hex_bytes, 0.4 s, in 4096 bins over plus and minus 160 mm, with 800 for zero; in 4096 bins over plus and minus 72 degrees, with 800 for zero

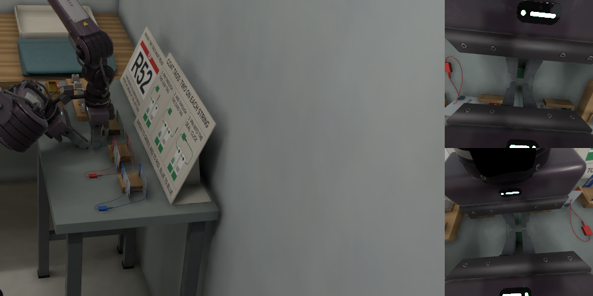R -257 1034 1753, 67 71 21, 30 0 -95, 13. L -225 1035 1762, 0 100 0, -30 0 95, 15. Base. Camera 1050, 6 50 87, 99 -12 0

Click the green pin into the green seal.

800800800800800800FFC72380C7F1800800800DD4800800800
